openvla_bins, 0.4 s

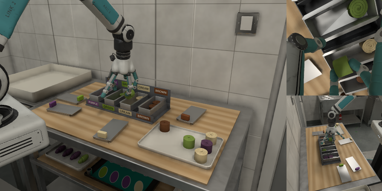R -91 -26 1047, -5 89 46, 94 20 -29, 59, tips 0 -37 147, 109 -35 133, 22 30 147, -22 30 147, -113 -37 129. Base. Camera 492, -2 -92 -39

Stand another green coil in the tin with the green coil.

116 126 121 128 126 127 91 128 128 128 128 128 128 128 128 128 129 128 128 128 128 128 128 128 128
